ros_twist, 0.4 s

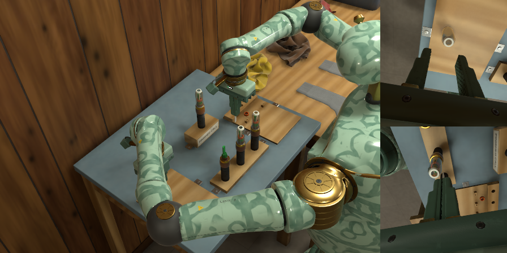R 438 -2 236, 0 0 -100, 100 -1 0, 0. L 505 292 139, -1 0 -100, -1 -100 0, 36. Base. Camera -117 784 1097, 50 -52 -69, -77 -63 -8

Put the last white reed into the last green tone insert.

right_twist: {linear: {x: -0.046, y: 0.180, z: -0.012}, angular: {x: 0.00, y: -0.02, z: 0.00}}
right_gripper: {position: 0.000}
left_twist: {linear: {x: 0.000, y: 0.000, z: 0.000}, angular: {x: 0.00, y: 0.00, z: 0.00}}
left_gripper: {position: 0.036}
cmd_vel: {linear: {x: 0.000, y: 0.000}, angular: {z: 0.000}}
